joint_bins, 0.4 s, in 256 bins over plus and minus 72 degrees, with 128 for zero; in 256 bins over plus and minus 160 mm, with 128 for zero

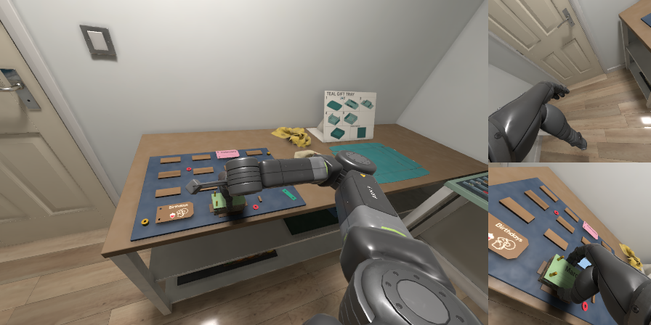R joints 85 62 -75 137 49 -100 88, 433 -254 48, 0 -5 -100, 93 -36 2, 53, tips 15 12 124, 24 80 125, 7 80 125, -10 42 56, -22 42 51. L joints 134 85 -79 105 92 -98 20, 404 450 289, 0 0 -100, -100 0 0, 96, tips 15 12 123, 21 -106 124, 4 -106 125, -13 -107 122, -28 -104 102. Torso joints 176. Base. Head -38 30. Camera 152 -54 469, 59 -53 -61, -60 -79 11

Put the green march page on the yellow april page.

128 128 128 128 128 128 128 149 127 113 129 129 135 128 128 135 129 128 128 128 128 128 128 128 128 128 128 128 128 128 255 128 128 128 128 128 128 128 128 128 128 128 128 128 128 128 128 128 128 128 128 128
